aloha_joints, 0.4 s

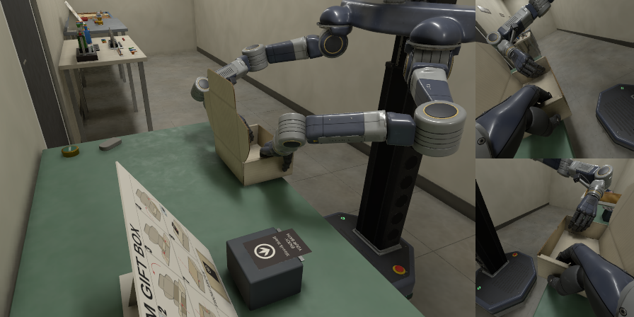R joints 33 76 -94 54 129 -93 -67, 454 -141 812, -50 3 -86, -8 99 8, 5, tips 16 39 123, 21 59 125, 4 59 124, -13 59 121, -28 60 109. L joints 44 78 -96 79 123 -69 -60, 447 106 816, -24 -10 -97, -3 100 -9, 3, tips 16 -44 121, 22 -62 124, 5 -62 124, -12 -63 121, -28 -64 109. Torso joints 482. Base. Camera 900 876 1328, -33 -82 -48, -93 38 -2
[0.770, 1.359, -1.676, 1.374, 2.150, -1.207, -1.048, 0.03, 0.016, -0.044, 0.121, 0.022, -0.062, 0.124, 0.005, -0.062, 0.124, -0.012, -0.063, 0.121, -0.028, -0.064, 0.109, 0.580, 1.332, -1.648, 0.940, 2.258, -1.623, -1.177, 0.06, 0.016, 0.039, 0.123, 0.021, 0.059, 0.125, 0.004, 0.059, 0.124, -0.013, 0.059, 0.121, -0.028, 0.060, 0.109, 0.482, 0.000, 0.000, 0.000]

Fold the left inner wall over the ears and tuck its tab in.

[0.805, 1.311, -1.652, 1.371, 2.173, -1.202, -1.089, 0.00, 0.020, -0.072, 0.106, 0.020, -0.044, 0.117, 0.005, -0.056, 0.121, -0.012, -0.060, 0.120, -0.026, -0.063, 0.108, 0.562, 1.311, -1.657, 0.896, 2.267, -1.648, -1.172, 0.00, 0.017, 0.048, 0.120, 0.021, 0.053, 0.123, 0.004, 0.058, 0.124, -0.013, 0.059, 0.121, -0.028, 0.059, 0.109, 0.481, 0.000, 0.000, 0.000]
